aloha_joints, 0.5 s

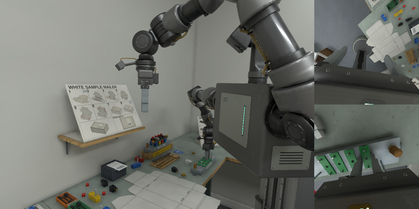R joints -45 96 -77 97 32 -2 -50, -39 -664 42, 0 0 -100, -64 -77 0, 25. L joints 155 -6 -135 96 -27 59 -160, 457 9 522, 0 0 -100, 0 -100 0, 110. Torso joints 839. Camera 467 640 605, -8 -99 -12, -100 8 3
[2.698, -0.110, -2.359, 1.676, -0.464, 1.023, -2.784, 1.00, -0.781, 1.678, -1.340, 1.694, 0.551, -0.029, -0.868, 0.23, 0.839]

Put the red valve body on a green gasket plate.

[2.697, -0.109, -2.360, 1.676, -0.464, 1.023, -2.785, 1.00, -0.791, 1.701, -1.359, 1.715, 0.579, -0.030, -0.865, 0.36, 0.839]
